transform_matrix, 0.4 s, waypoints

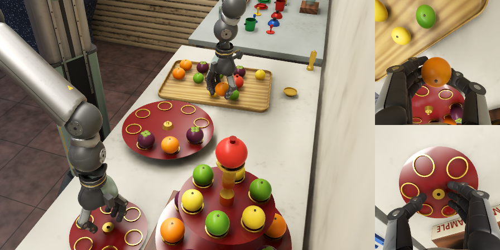R 604 -332 845, 0 0 -100, -5 100 0, 43, tips 0 -32 145, 23 29 146, 0 29 146, -23 29 146. L 489 261 900, 1 -1 -100, 99 -11 1, 40, tips 0 27 144, 23 -27 146, 0 -30 147, -23 -23 146. Base. Camera 1129 -557 1585, -55 55 -63, 71 70 0
right matrix: -0.999 -0.053 -0.005 0.604 -0.053 0.999 0.000 -0.332 0.005 0.000 -1.000 0.845; gripper: 0.043; thumb: 0.000 -0.032 0.145; index: 0.023 0.029 0.146; middle: 0.000 0.029 0.146; ring: -0.023 0.029 0.146
left matrix: 0.106 0.994 0.010 0.489 0.994 -0.106 -0.005 0.261 -0.004 0.010 -1.000 0.900; gripper: 0.040; thumb: 0.000 0.027 0.144; index: 0.023 -0.027 0.146; middle: 0.000 -0.030 0.147; ring: -0.023 -0.023 0.146
base: 0.000 0.000 0.000

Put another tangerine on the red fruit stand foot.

right matrix: -0.999 -0.053 -0.004 0.604 -0.053 0.999 0.000 -0.332 0.004 0.000 -1.000 0.846; thumb: 0.000 -0.031 0.145; index: 0.023 0.029 0.147; middle: 0.000 0.029 0.147; ring: -0.023 0.029 0.147
left matrix: -0.386 0.923 0.008 0.436 0.923 0.386 -0.005 0.111 -0.007 0.006 -1.000 0.915; gripper: 0.025; thumb: 0.000 0.022 0.143; index: 0.023 -0.025 0.146; middle: 0.000 -0.024 0.146
